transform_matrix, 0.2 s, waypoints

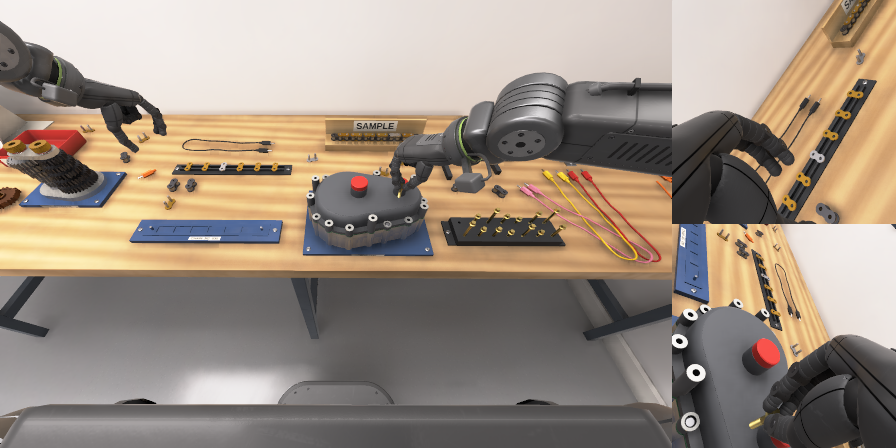R 458 -122 1033, 11 3 -99, 64 76 9, 0, tips 12 33 104, 20 45 105, 6 46 105, -8 35 48, -18 35 43. L 543 361 1071, 0 -1 -100, -92 39 0, 46, tips 13 -10 104, 20 -69 105, 5 -68 105, -8 -34 55, -18 -32 50. Base. Head 0 53. Camera 128 1 1349, 60 0 -80, 0 -100 0
right matrix: -0.762 0.638 0.110 0.458 0.645 0.764 0.031 -0.122 -0.065 0.095 -0.993 1.033; gripper: 0.000; thumb: 0.012 0.033 0.104; index: 0.020 0.045 0.105; middle: 0.006 0.046 0.105; ring: -0.008 0.035 0.048; little: -0.018 0.035 0.043
left matrix: -0.388 -0.921 -0.001 0.543 -0.921 0.388 -0.006 0.361 0.006 -0.001 -1.000 1.071; gripper: 0.046; thumb: 0.013 -0.010 0.104; index: 0.020 -0.069 0.105; middle: 0.005 -0.068 0.105; ring: -0.008 -0.034 0.055; little: -0.018 -0.032 0.050
base: 0.000 0.000 0.000
head: 0.002 0.921

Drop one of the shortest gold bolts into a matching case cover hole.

right matrix: -0.761 0.637 0.127 0.452 0.644 0.765 0.022 -0.050 -0.083 0.098 -0.992 1.038; thumb: 0.014 0.043 0.100; index: 0.019 0.040 0.103; middle: 0.005 0.040 0.102; ring: -0.009 0.036 0.047; little: -0.018 0.036 0.042
left matrix: -0.389 -0.921 -0.001 0.543 -0.921 0.389 -0.007 0.362 0.007 -0.001 -1.000 1.071; thumb: 0.012 -0.010 0.104; middle: 0.005 -0.069 0.105; ring: -0.008 -0.033 0.055
